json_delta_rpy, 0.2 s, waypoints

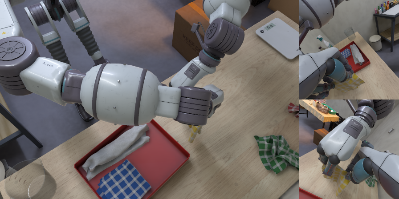R 849 129 1036, -1 0 -100, -13 99 0, 0, tips 21 46 154, 29 64 155, 4 65 155. L 761 114 1033, -1 0 -100, -13 99 1, 0, tips 20 -53 153, 31 -61 154, 5 -62 154. Base. Camera 1067 -233 1790, -41 29 -87, 58 81 0

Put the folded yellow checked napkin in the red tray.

{"right": {"position": {"x": 13.7, "y": -22.1, "z": -7.0}, "rotation": {"roll": -0.1, "pitch": 0.0, "yaw": 0.1}, "thumb": {"thumb_x": 4.5, "thumb_y": 37.6, "thumb_z": -16.6}, "index": {"index_x": 0.2, "index_y": -25.0, "index_z": -11.6}, "middle": {"middle_x": 2.2, "middle_y": -13.0, "middle_z": -6.8}}, "left": {"position": {"x": 13.3, "y": -22.9, "z": -7.0}, "rotation": {"roll": -0.1, "pitch": -0.3, "yaw": 0.1}, "thumb": {"thumb_x": 5.8, "thumb_y": -32.0, "thumb_z": -15.0}, "index": {"index_x": -3.1, "index_y": 21.3, "index_z": -10.8}, "middle": {"middle_x": 1.3, "middle_y": 10.1, "middle_z": -5.2}}}
